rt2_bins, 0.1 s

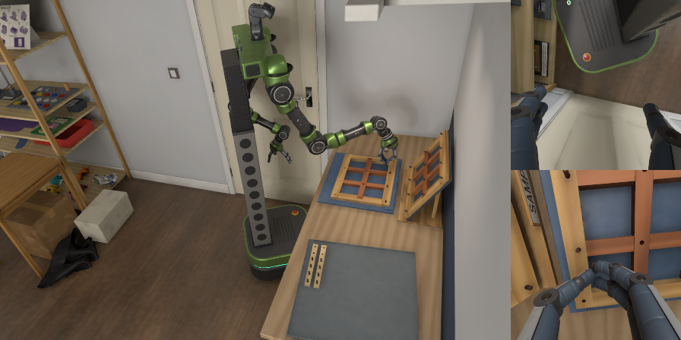R 631 -234 882, -7 -1 -100, -87 49 6, 0, tips 0 -9 145, 12 8 147, -12 3 145. L 90 216 684, 7 -3 -100, -92 39 -7, 126, tips 0 75 145, 12 -74 147, -12 -74 147. Base. Camera -142 -1860 2205, 2 80 -60, 98 -13 -13

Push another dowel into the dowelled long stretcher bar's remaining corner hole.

0 143 142 128 129 129 140 255 128 128 128 128 128 128 128 128 128 128 128 128 128 128 128 0 128 128 128 128 128 128 128 128 128 128 128 128
